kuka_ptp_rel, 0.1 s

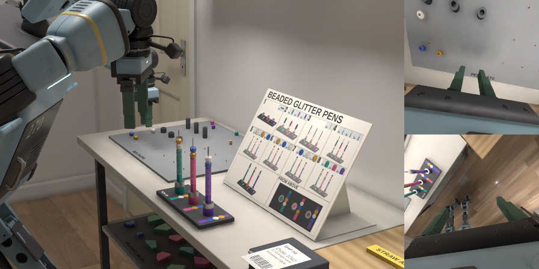R joints 142 57 -86 110 -67 109 -123, 424 -288 1133, 0 0 -100, 0 -100 0, 110. L joints 117 106 -97 134 85 -85 64, 285 458 899, 0 0 -100, 57 -82 1, 31. Torso joints 407. Base. Camera 688 -1443 1454, -11 95 -30, 99 11 0

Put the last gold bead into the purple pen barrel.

R: PTP_REL {A1 0.41, A2 -0.10, A3 0.20, A4 -0.19, A5 0.22, A6 0.31, A7 0.04}
L: PTP_REL {A1 -0.39, A2 3.35, A3 -0.15, A4 -1.31, A5 -0.18, A6 0.83, A7 -4.62}
SET_torso({t1 -2.4})
